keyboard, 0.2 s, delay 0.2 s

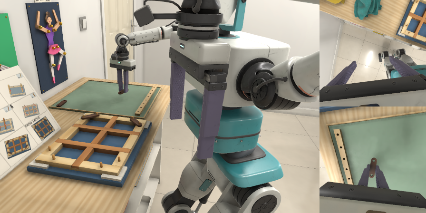R -179 469 1241, 0 100 0, -89 0 45, 21. L 60 224 396, 0 100 0, -28 0 96, 128. Base. Camera 537, 1 41 91, 100 -3 0

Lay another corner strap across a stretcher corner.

R> d4 r1 s48 e3 x21
